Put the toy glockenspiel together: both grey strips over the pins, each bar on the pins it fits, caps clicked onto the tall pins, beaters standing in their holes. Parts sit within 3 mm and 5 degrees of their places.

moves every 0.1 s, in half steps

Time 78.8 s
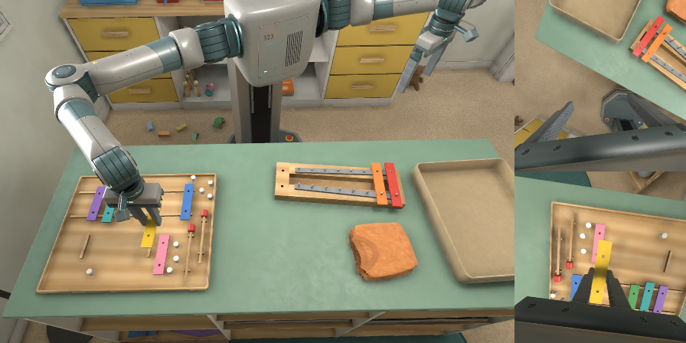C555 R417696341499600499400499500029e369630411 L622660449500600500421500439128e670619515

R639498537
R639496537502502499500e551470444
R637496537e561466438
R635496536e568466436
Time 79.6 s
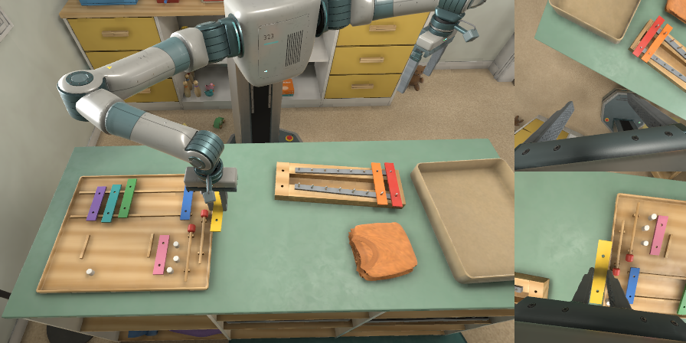C555 R467695354500600500400500503029e391620391 L622661450500600500421500439128e670619515

R635496536501502498500
R635496536
R635496536e617474446
R635496536500502500500
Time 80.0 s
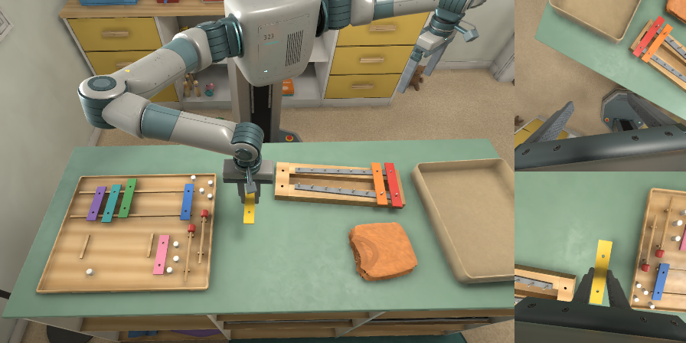C555 R491695360500600500400500504029e409616380 L623661450500600500421500439128e670619515

R635496536
R633496536
R633498536499502498500
R633498536e632490475
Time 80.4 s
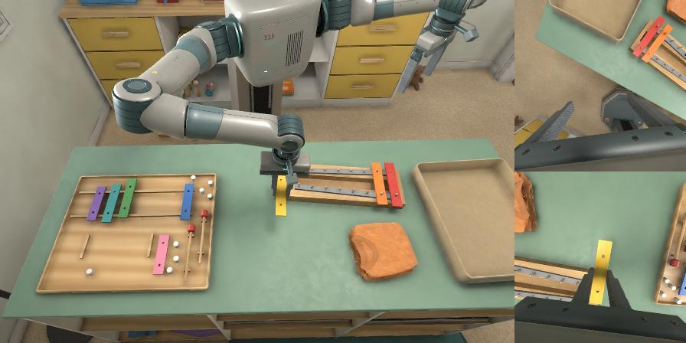C555 R514695365499600500400499505029e431613373 L623661450500600500421500439128e670619515

R633496536499502498500e636488483
R633496536e636490489
R633496536501502498500e637498495
R633496536e637504501
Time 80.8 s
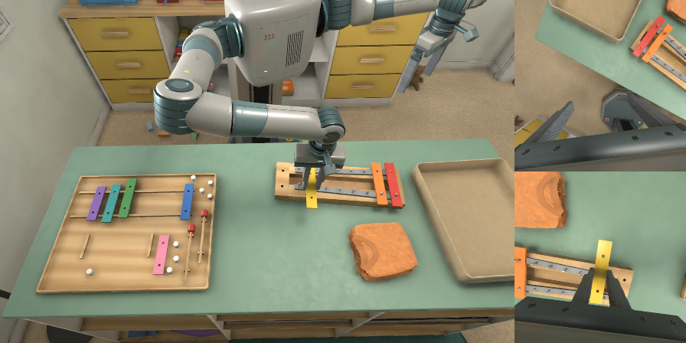C555 R537695371499600500400499506029e454611371 L623661450500600500421500439128e670619515

R633496536501502498500e635504509
R634496534
R634498534499502498500
R631498535
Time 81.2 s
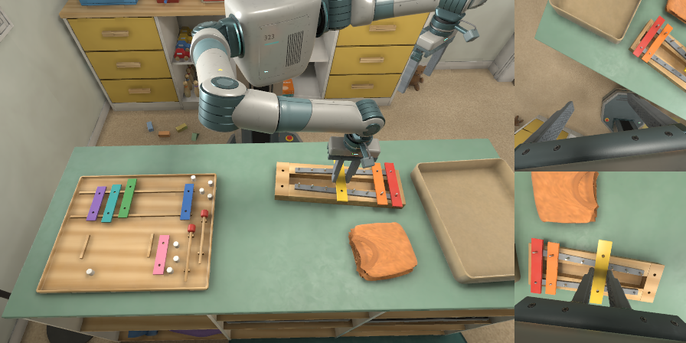C555 R558694376499600501400499507029e478611373 L623661450500600500421500439128e670619515

R626506534499502498500
R612516530
R579530522
R542540512
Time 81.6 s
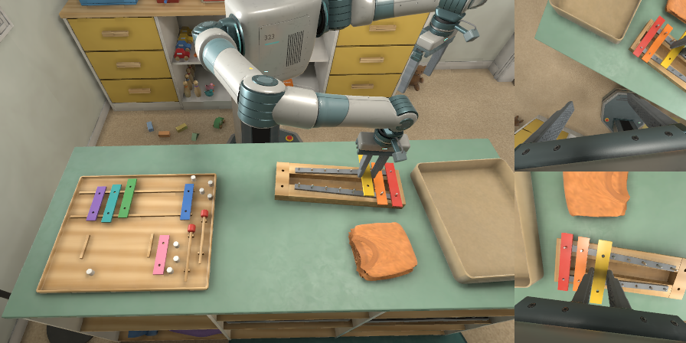C555 R580696382500600500400500508029e497615379 L623661450500600500421500439128e670619515

R513530504
R500516500
hold
hold
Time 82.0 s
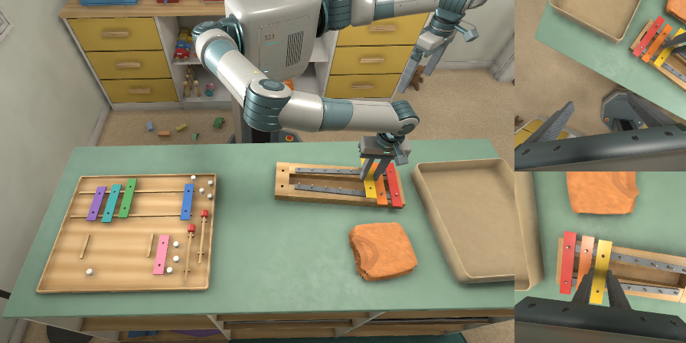C555 R583701382500600500400500508029e499617379 L623661450500600500421500439128e670619515

hold
hold
hold
R494498500
hold
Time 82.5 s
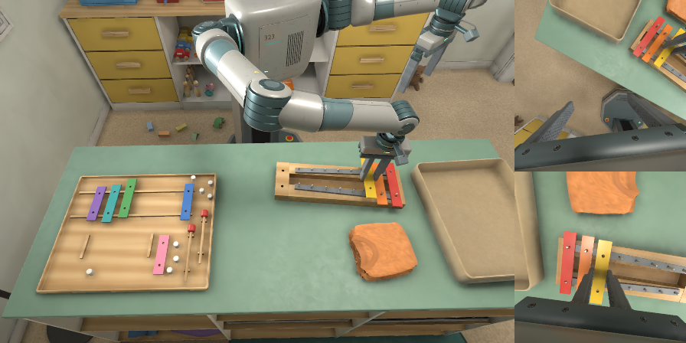C555 R583701383500600500400500508029e499617379 L623661450500600500421500439128e670619515

hold
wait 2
R498500501
R498504501500502500500
R498508501
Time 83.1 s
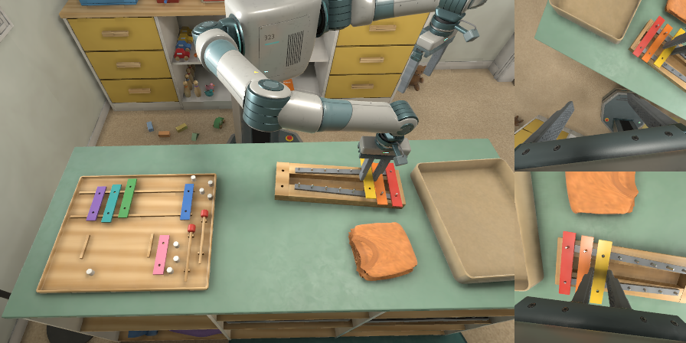C555 R583702382500600500400500508029e499618379 L623661450500600500421500439128e670619515

R498510501
R498510501
R498512501
R498512501
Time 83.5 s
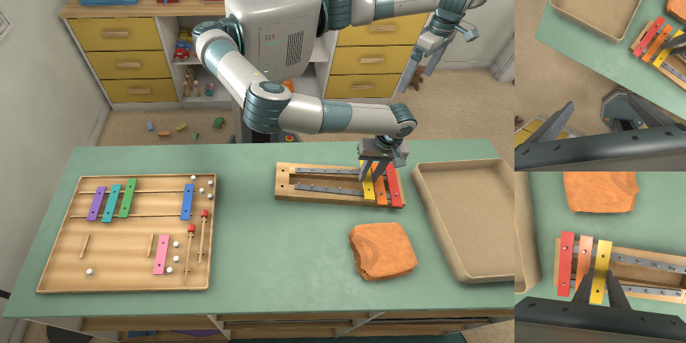C555 R583704383500600500400500509029e499619379 L623661450500600500421500439128e670619515

R498512499
R498510499
R498510501
R498512501
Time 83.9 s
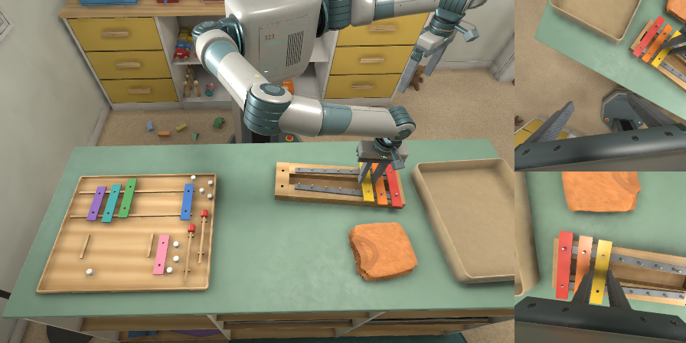C555 R583706382500600500400500509029e499620378 L623661450500600500421500439128e670619515

R498512501
R498510501
hold
hold
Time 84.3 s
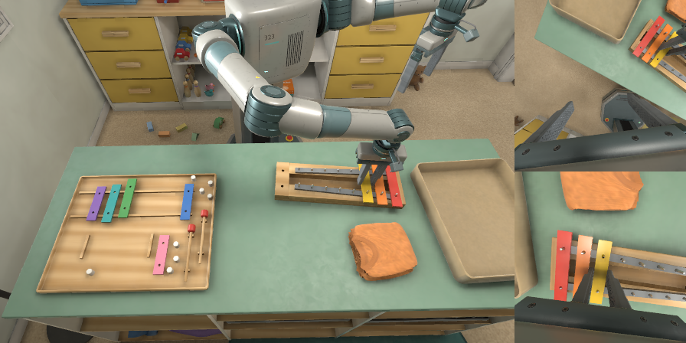C555 R583708382500600500400500509029e500621378 L623661450500600500421500439128e670619515

hold
R498500501500500500510
R498500501500500500503
R498488501
R500468500
